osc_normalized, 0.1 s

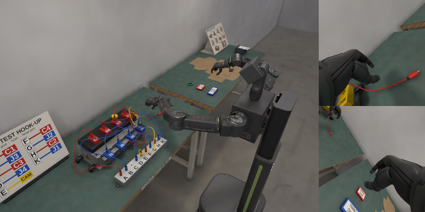R 449 -359 276, 30 -12 -94, 92 29 26, 15, tips 12 20 104, 13 59 105, 5 37 62, -8 34 55, -18 32 50. L 715 113 116, 26 -13 -96, -94 19 -28, 15, tips 13 -20 105, 13 -59 105, 5 -36 62, -8 -34 55, -18 -33 50. Base. Camera -170 1246 1137, 47 -66 -58, -81 -58 1

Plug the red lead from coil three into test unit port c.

[0.000, 0.000, 0.000, 0.000, 0.000, 0.000, 0.62, 0.000, 0.000, 0.000, 0.000, 0.000, 0.000, 0.000, 0.000, 0.000, 0.000, 0.000, 0.000, 0.000, 0.000, 0.000, -0.015, -0.035, -0.041, -0.084, 0.063, -0.007, 0.63, 0.000, 0.000, 0.000, 0.000, 0.000, 0.000, 0.000, 0.000, 0.000, 0.000, 0.000, 0.000, 0.000, 0.000, 0.000, 0.000, 0.000, 0.000]
